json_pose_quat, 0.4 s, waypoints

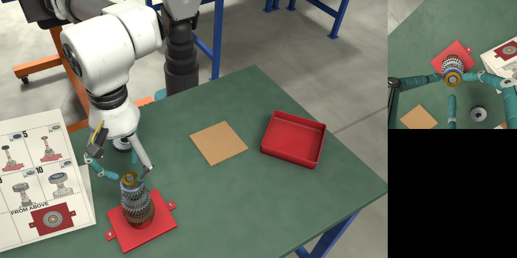R 723 -453 213, 0 0 -100, -92 -39 0, 44, tips 0 -28 200, 25 14 200, -24 14 200. Base. Camera 1122 -508 765, -59 30 -75, 46 89 -1
{"arm": {"position": [0.723, -0.453, 0.213], "rotation": [0.002, -0.834, 0.552, 0.001], "gripper": 0.044, "thumb": [0.000, -0.028, 0.200], "index": [0.025, 0.014, 0.200], "middle": [-0.024, 0.014, 0.200]}, "base": [0.000, 0.000, 0.000]}

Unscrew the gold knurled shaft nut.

{"arm": {"position": [0.724, -0.454, 0.192], "rotation": [0.000, -0.846, 0.533, -0.001], "gripper": 0.042, "thumb": [0.000, -0.029, 0.200], "index": [0.024, 0.014, 0.200], "middle": [-0.022, 0.013, 0.200]}}
